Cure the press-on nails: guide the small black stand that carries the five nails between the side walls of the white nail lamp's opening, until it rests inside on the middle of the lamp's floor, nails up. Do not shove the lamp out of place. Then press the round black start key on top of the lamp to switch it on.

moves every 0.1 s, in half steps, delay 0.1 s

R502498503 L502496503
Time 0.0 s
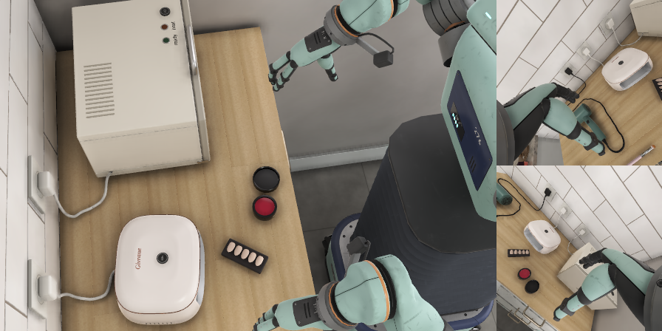C563 R523720401500600500401500485081t513490603i518589604m503590605e544683479 L515735302500600500599500515080t513510603i518411604m503410605e592718262

Rm500499500
Ri498500500m500484499
Ri496500500m500463488
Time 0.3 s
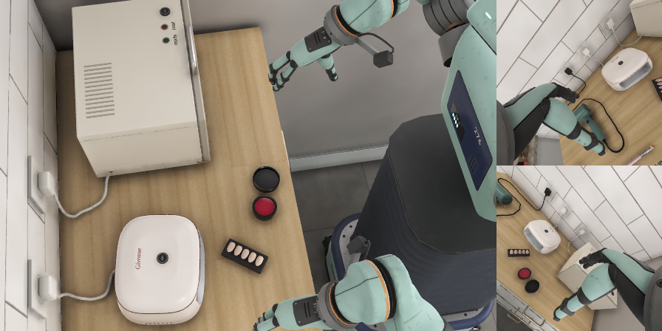C563 R523720401500600500401500485081t513490603i518589604m503589605e544683479 L515735302500600500599500515080t513510603i518411604m503410605e592718262

Ri496500500m501453468
Ri497500500m502464463
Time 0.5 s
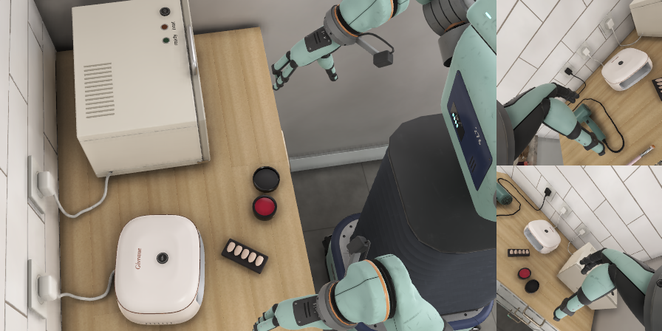C563 R523720401500600500401500485073t513490603i515589604m503562599e544683479 L515735302500600500599500515080t513510603i518411604m503410605e592718262

Rm501484473
Rm501496488
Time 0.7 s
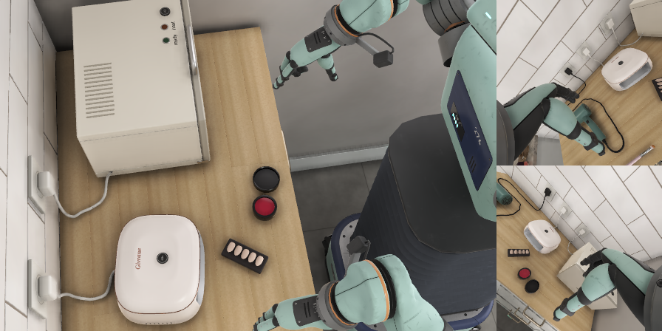C563 R523720401500600500401500485061t513490603i513589604m505538572e544683479 L515735302500600500599500515080t513510603i518411604m503410605e592718262

Rm500499494
Rm500500496
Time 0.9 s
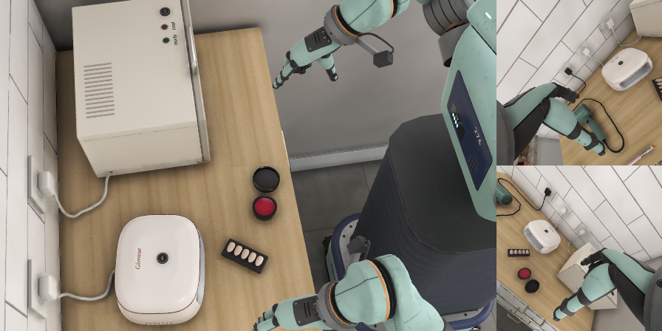C563 R523720401500600500401500485061t513489603i513589604m505537567e544683479 L515735302500600500599500515080t513510603i518411604m503410605e592718262

R499504488502496503500t500506501i500495501m500500497
R493514468506490505500t500511501i500489501
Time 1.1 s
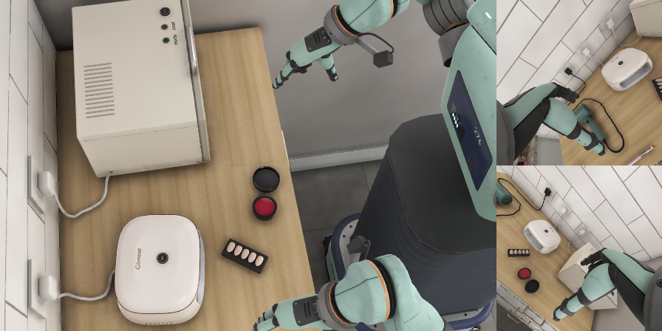C563 R523720401500600500401500485061t513489603i513589604m505537564e544683479 L515735302500600500599500515080t513510603i518411604m503410605e592718262

R485528445512482509500t500513501i500487501
R478542426514474512500t500510500i500491500 L502498499
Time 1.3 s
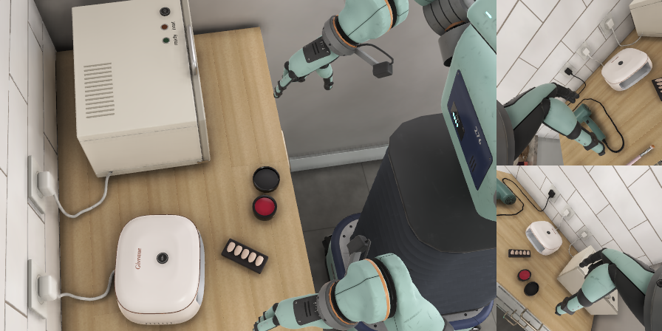C563 R521722396498600504402498479049t513497604i513580605m505537563e542683476 L515735303500600500599500515080t513510603i518411604m503410605e592718262

R475556416518468514500t500511501i500489501m500500499
R475570413521466517500t500502500i500498500m501500500
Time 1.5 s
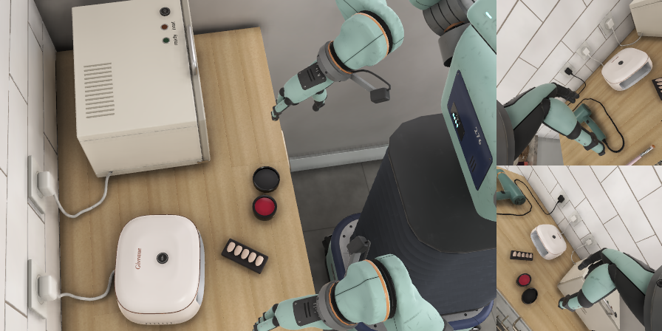C563 R518728387492599510405496469040t513504605i513575605m505537562e537686467 L515735302500600500599500515080t513510603i518411604m503410605e592718262

R478580416521464517500t500506500i500495500m501500500
R480586422521464517500t501516498i501485498m500500498e456582418
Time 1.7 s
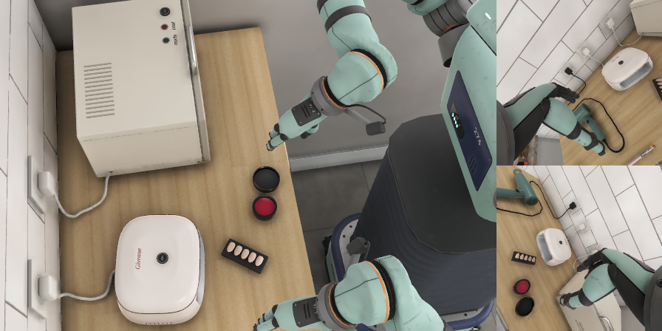C563 R515736377485597517410494456035t513507605i513571606m506537562e532690457 L515735302500600500599500515080t513510603i518411604m503410605e592718262

R480594429519464518500t500499500i500501500m499500500e464588427 Le497502500
R482600435519464518500t499496500i499505500e474590434
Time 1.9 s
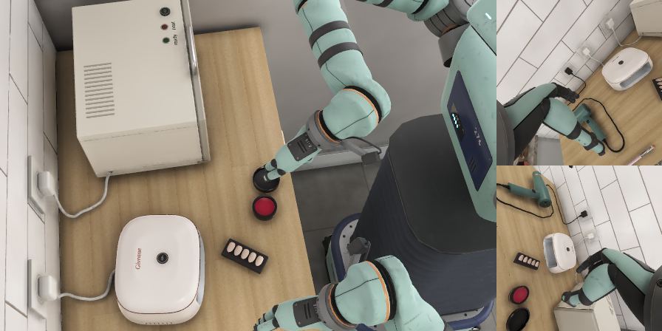C563 R512746369476594523418493444023t513515604i514563605m506537561e527698448 L515735302500600500599500515080t513510603i518411604m503410605e592717262

R485604441521464517500t499492500m500500501e482590441
R487606447521464517500
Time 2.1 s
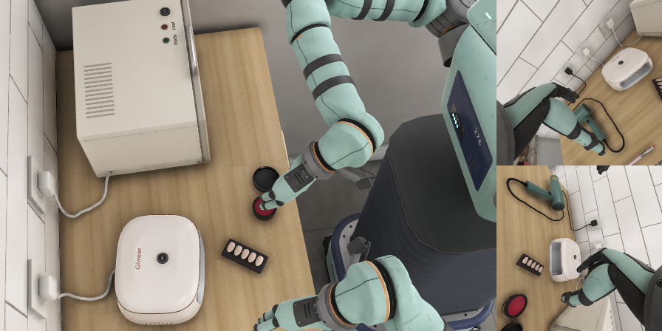C563 R510758361467591526427493433031t513509605i513570605m505537562e525707440 L515735302500600500599500515080t513510603i518411604m503410605e592717262

R490604455521464517500i500501500
R492600463518466516500
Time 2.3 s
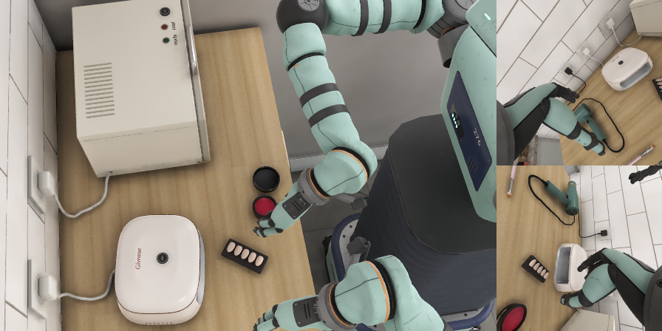C563 R508767357460587528434494425034t512508605i512571605m505537562e523717434 L515735302500600500599500515080t513510603i518411604m503410605e592718262

R495586474514472512500
R496566482510478510500
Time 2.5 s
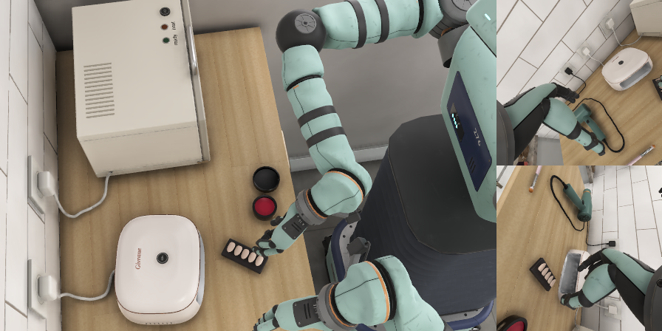C563 R507780352450582529446497416034t512507604i513571605m505537562e523725430 L515735302500600500599500515080t513510603i518411604m503410605e592718262

R498542491506486508500
R500522497504492505500
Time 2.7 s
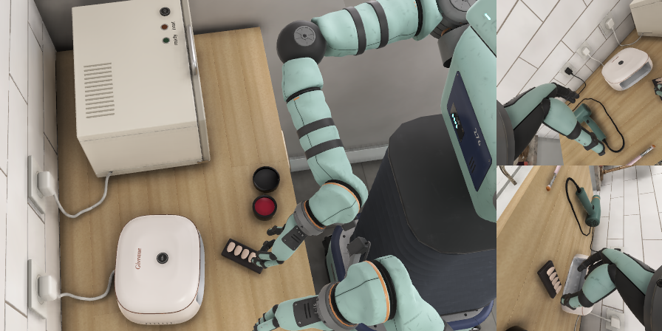C563 R506786350446579529452499413034t512507604i513571605m505537562e524730428 L515735302500600500599500515080t513510603i518411604m503410605e592718262

R500508500
hold
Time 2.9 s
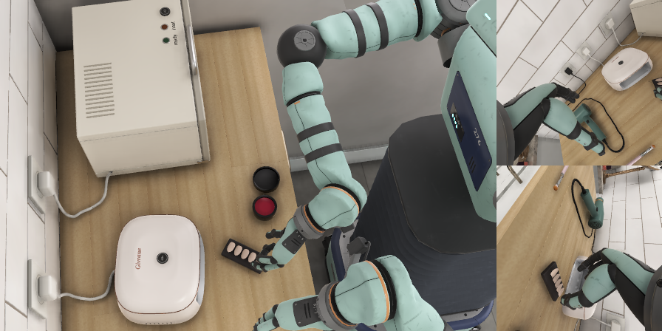C563 R506789349444578528455500411034t512507604i513571605m505537562e524732427 L515735302500600500599500515080t513510603i518411604m503410605e592718262

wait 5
R502496503
R504494505
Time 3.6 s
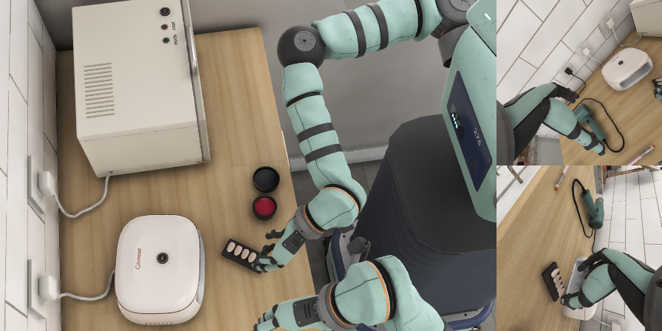C563 R506789349444578528455499411034t512507604i513571605m505537562e524732427 L515735302500600500599500515080t513510603i518411604m503410605e592718262

hold
hold
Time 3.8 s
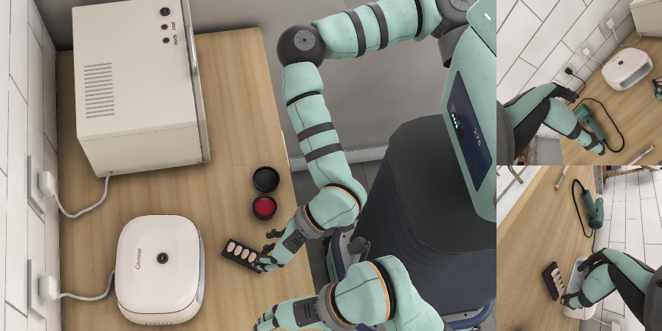C563 R506789349444578528455499411034t512507604i513571605m505537562e524732427 L515735302500600500599500515080t513510603i518411604m503410605e592718262

hold
R502512499
R499530496
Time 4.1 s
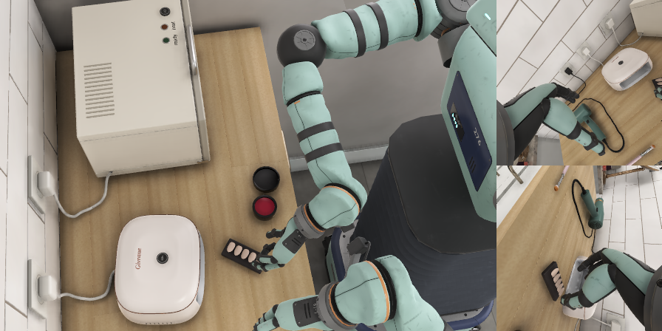C563 R506789349444578528455499411034t512507604i513571605m505537562e524732427 L515735302500600500599500515080t513510603i518411604m503410605e592718262

R497540492502500499500
R497544492e509524483
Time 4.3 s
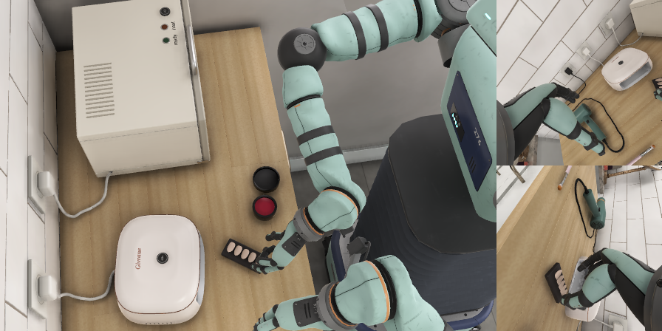C563 R506792349444578528455500411034t512507604i513571605m505537562e525735426 L515735302500600500599500515080t513510603i518411604m503410605e592718262

R499540496
R502528499
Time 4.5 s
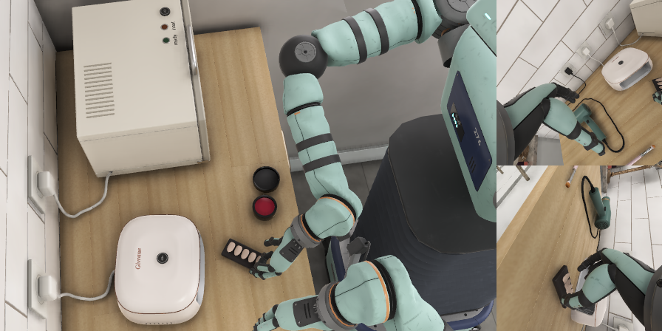C563 R505796348444578529454501411034t512507604i513571605m505537562e526738425 L515735302500600500599500515080t513510603i518411604m503410605e592718262

R502518503
R502508503t500503500i500498500
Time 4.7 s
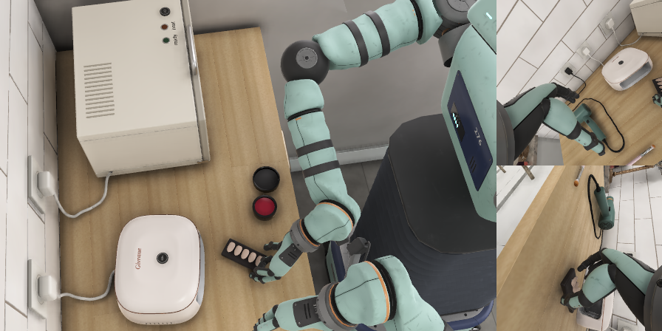C563 R505802347444578529454501411034t512507604i513571605m505537562e526740424 L515735302500600500599500515080t513510603i518411604m503410605e592717262

Rt500509500i500492500
Rt500512500i500488500
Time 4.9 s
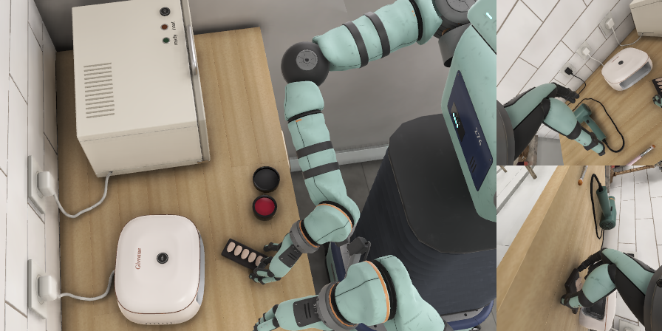C563 R505803347444578529455500411034t512508604i513571605m505537562e526741424 L515735302500600500599500515080t513510603i518411604m503410605e592717262

Rt500511500i500488500
Rt501504500i501494500
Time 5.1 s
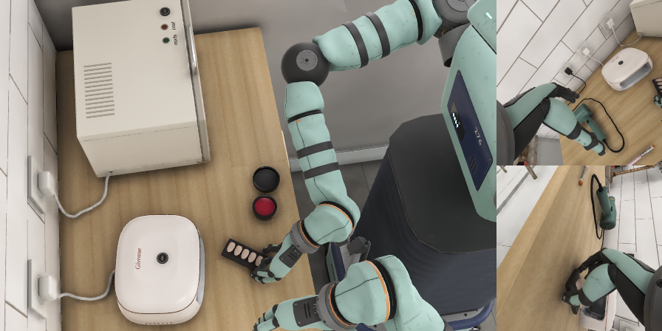C563 R505803347444578529455500411025t512514605i512566606m505537562e526741424 L515735302500600500599500515080t513510603i518411604m503410605e592717262

Rt502511497i502487497m500500499
Rt503522494i504477493m500500497
Rt503528491i504472490
Rt502524493i503477493m500500497
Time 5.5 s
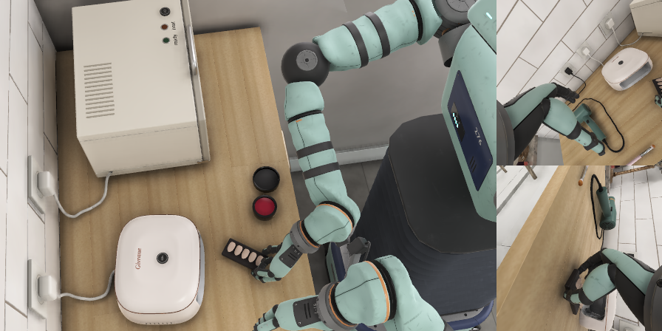C563 R505803347444578529455500411022t513516604i513563605m505537561e526741424 L515735302500600500599500515080t513510603i518411604m503410605e592717262

R501492502502496506500t502527492i503474492m500500497
R500484500505492509500t502520495i503481495
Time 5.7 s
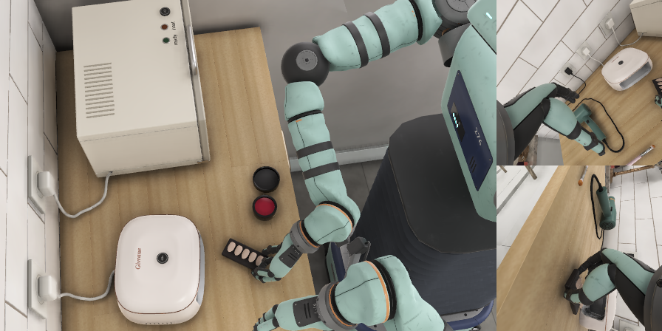C563 R505803347444578529455500411021t512516604i513562605m505537559e526741424 L515735302500600500599500515080t513510603i518411604m503410605e592717262

R497478500505484514500t501514497i502486497m500500497
R494478499505474514500
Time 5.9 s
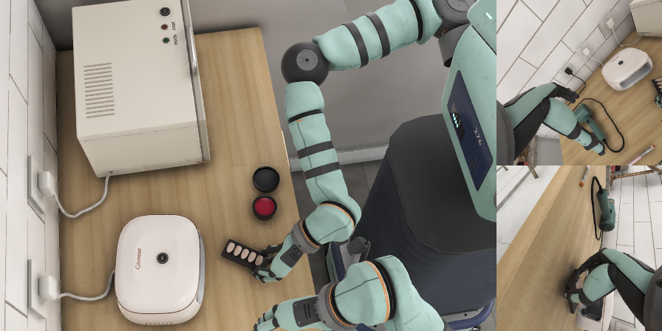C563 R505802347441575528457500410021t512516604i512562605m505537557e526740424 L515735302500600500599500515080t513510603i518411604m503410605e592717262

R492480496504464512500t501515497m500500498
R486484495503460510500m500500498e488472527
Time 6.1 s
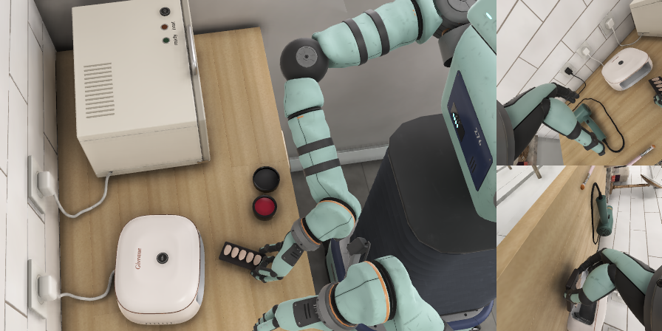C563 R504800347436572525463500407022t513516604i513563605m505537556e525738425 L515735302500600500599500515080t513510603i518411604m503410605e592717262

R485488497501460507500e489474529
R486492498500464503500t502519496i502482496m500501498
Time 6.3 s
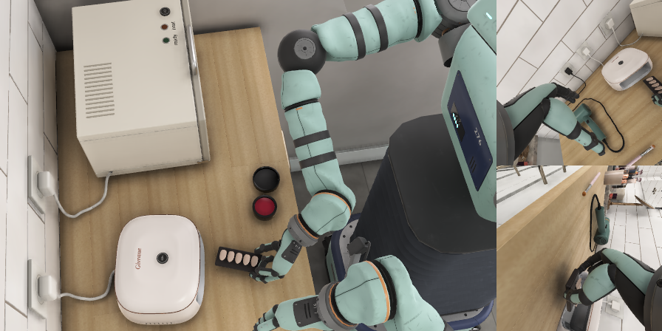C563 R502798345428568514481500402022t513515604i513563605m505537555e524735428 L515735302500600500599500515080t513510603i518411604m503410605e592718262

R492494499501474502500t502523494i502479494
R496496501500486500500t503526492i503475492
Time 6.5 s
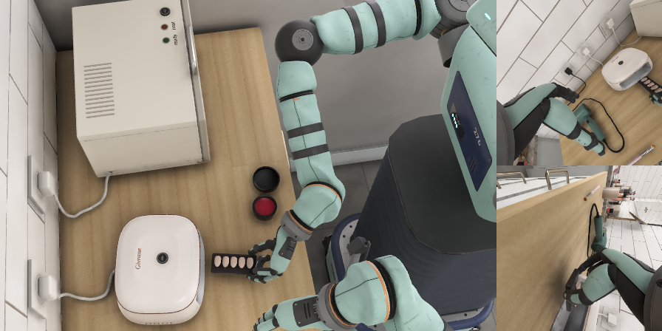C563 R500797344426567504495500400022t513516604i513563605m505537554e523733431 L515735302500600500599500515080t513510603i518411604m503410605e592718262

Rt501518496i501482496
Rt501514497i501486497
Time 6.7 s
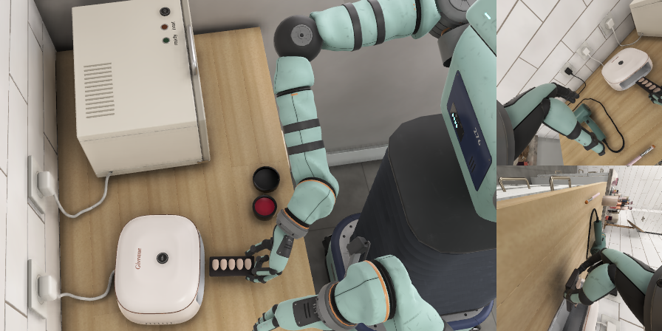C563 R500797344426567499501501400022t513516604i513563605m505538553e523732433 L515735302500600500599500515080t513510603i518411604m503410605e592718262

hold
hold
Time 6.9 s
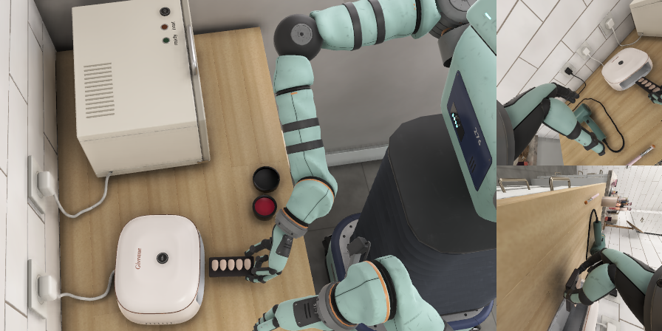C563 R499797344426567499502500400022t513516604i513563605m505538553e523732433 L515735302500600500599500515080t513510603i518411604m503410605e592718262

R484498502498500501500
R467498503
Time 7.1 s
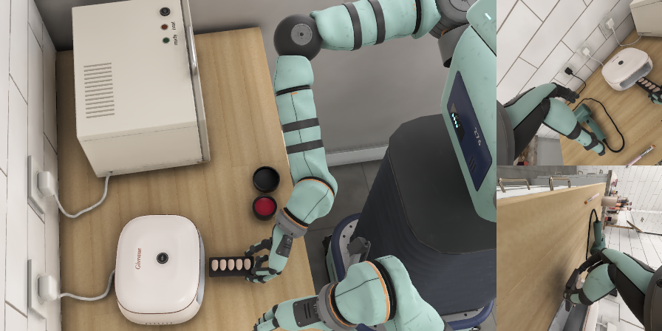C563 R499797344426567499502500400022t513516604i513563605m505538553e523732433 L515735302500600500599500515080t513510603i518411604m503410605e592718262

R454498503
R443500501
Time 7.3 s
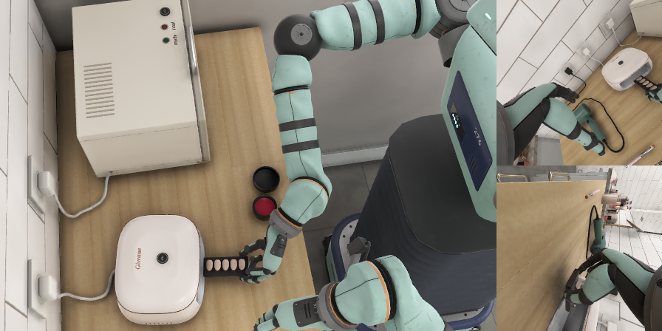C563 R496797344426567499502500400022t513516604i513563605m505538553e523732433 L515735302500600500599500515080t513510603i518411604m503410605e592718262

R437504501e503498488
R434508500t501518496i502482496
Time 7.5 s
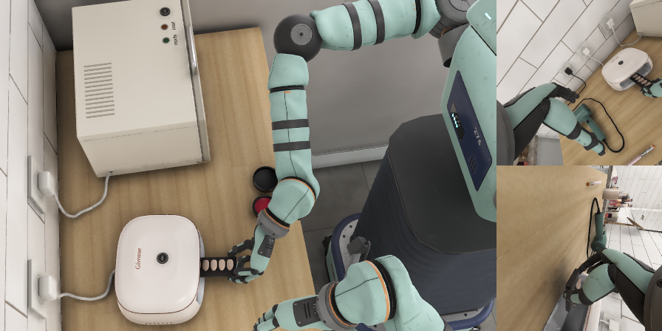C563 R491797344426567499502500400022t513516604i513563605m505538553e523732433 L515735302500600500599500515080t513510603i518411604m503410605e592718262

R438508502t502522494i503478494
R448508502t502525493i503475492
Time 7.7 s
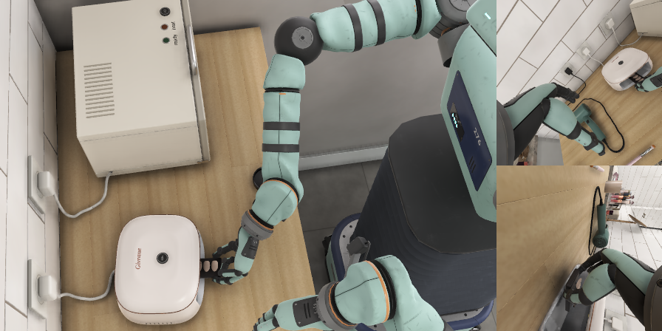C563 R481799344426567499502500400022t513516604i513563605m505538553e523732431 L515735302500600500599500515080t513510603i518411604m503410605e592718262

R461504502t502529491i503472490
R477500503t503532489i504469488
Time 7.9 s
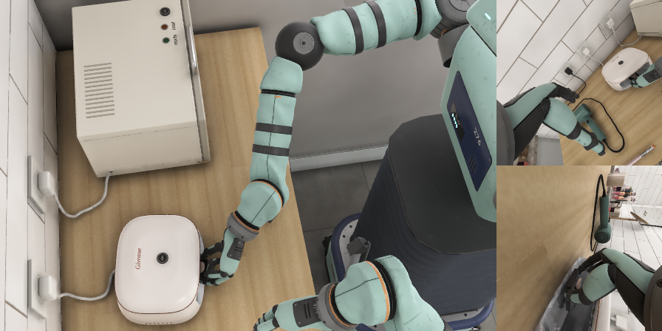C563 R475800343426567499502500400022t513516604i513563605m505538553e524734429 L515735302500600500599500515080t513510603i518411604m503410605e592718262

R490502503t503531489i505471489
R498504504t501521495i503480495
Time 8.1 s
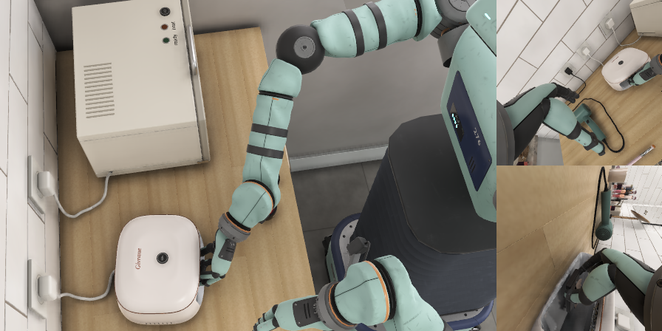C563 R472801343426567499502500400022t513516604i512562605m505538553e524734428 L515735302500600500599500515080t513510603i518411604m503410605e592717262

R501502504t500507499i501493499
Rt500499500i500501500
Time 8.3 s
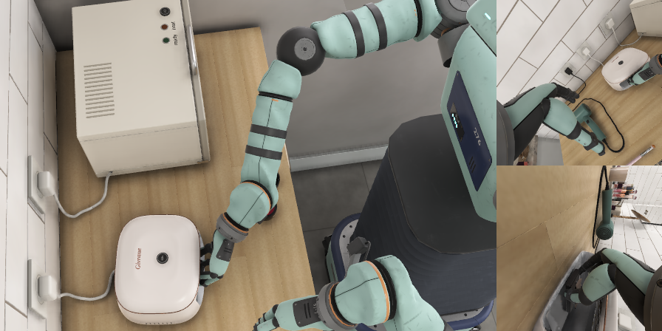C563 R471802343426567499502500400021t513516604i512562605m505538553e524735428 L515735302500600500599500515080t513510603i518411604m503410605e592717262

Rt500499500i500501500
Rt500498500i500501500
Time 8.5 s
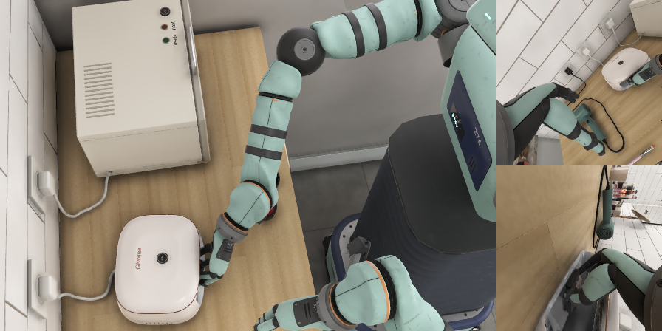C563 R471802344426567499502500400023t513515604i512564605m505538553e524735428 L515735302500600500599500515080t513510603i518411604m503410605e592717262

Rt500498500i500501500
Rt500494500i500505500m500500501
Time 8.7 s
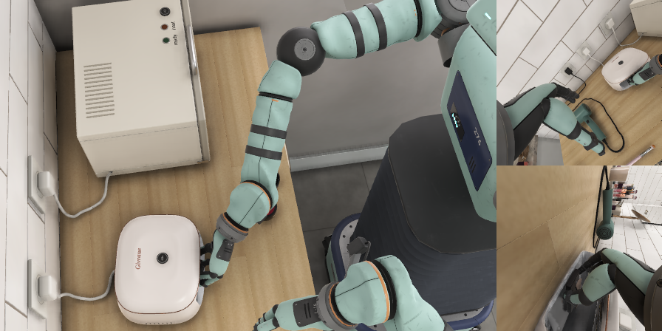C563 R471802344426567499502500400025t513514604i511565605m505538553e524735428 L515735302500600500599500515080t513510603i518411604m503410605e592718262

Rt500493500i500506500m500499505
Rt500496500i501504500m500498506
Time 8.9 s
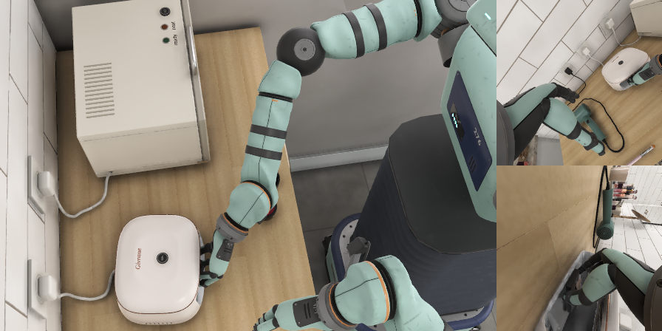C563 R471802344426567499502500400028t513512604i511566605m505538553e524735428 L515735302500600500599500515080t513510603i518411604m503410605e592718262

Rm500499506
R504496502m500500505
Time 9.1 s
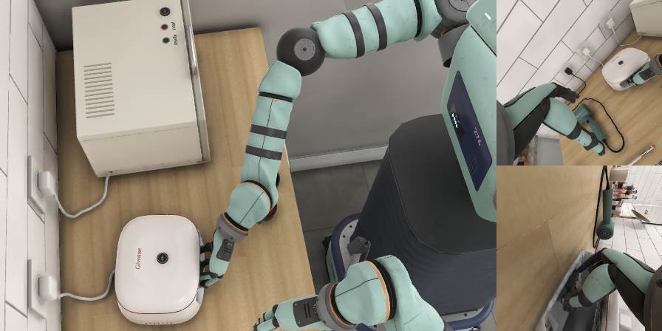C563 R471802344426567499502500400032t513508604i511569605m505537556e524735428 L515735302500600500599500515080t513510603i518411604m503410605e592718262

R508492501
R514488502
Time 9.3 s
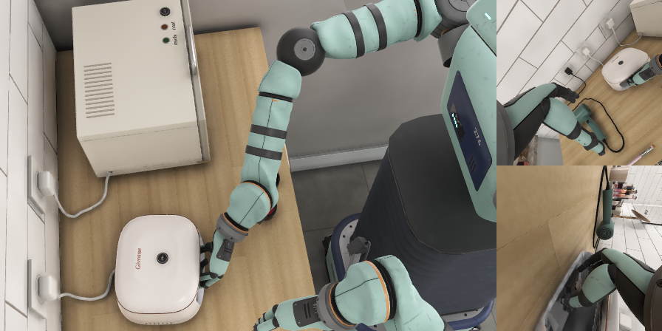C563 R471802344426567499502500400033t513508604i512570605m505536559e524735428 L515735302500600500599500515080t513510603i518411604m503410605e592718262

R530482502m500500501
R542476505
